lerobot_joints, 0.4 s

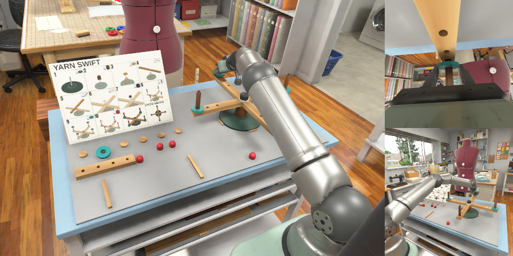R joints -1 66 -42 53 -98 -37 120, 876 -191 135, 75 0 -66, 0 100 0, 50. Torso joints 506. Base. Camera -119 446 714, 70 -36 -62, -42 -91 5
{"j1.pos": -0.9, "j2.pos": 66.3, "j3.pos": -41.7, "j4.pos": 52.8, "j5.pos": -97.6, "j6.pos": -36.7, "j7.pos": 120.5, "grip.pos": 46, "t1.pos": 505.9, "forward.pos": 0.0, "left.pos": 0.0, "turn_left.pos": 0.0}

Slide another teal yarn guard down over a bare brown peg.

{"j1.pos": -0.7, "j2.pos": 66.8, "j3.pos": -41.0, "j4.pos": 53.2, "j5.pos": -96.6, "j6.pos": -35.9, "j7.pos": 119.0, "grip.pos": 36, "t1.pos": 505.9, "forward.pos": 0.0, "left.pos": 0.0, "turn_left.pos": 0.0}
